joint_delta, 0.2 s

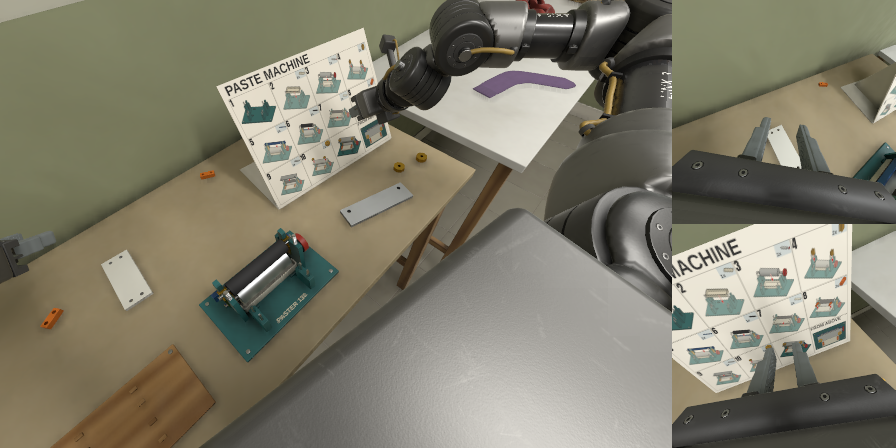R joints 107 73 -108 124 -54 -35 -45, 557 -442 999, 74 -7 -67, -9 -100 0, 24. L joints 102 50 -110 122 -33 -30 -62, 594 196 999, 68 -40 -62, -51 -86 0, 37. Torso joints 707. Base. Camera 108 -43 1393, 47 -35 -81, -59 -80 0

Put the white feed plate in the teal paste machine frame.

R501503501504499499500500 L501502500503499498502500 B500500453
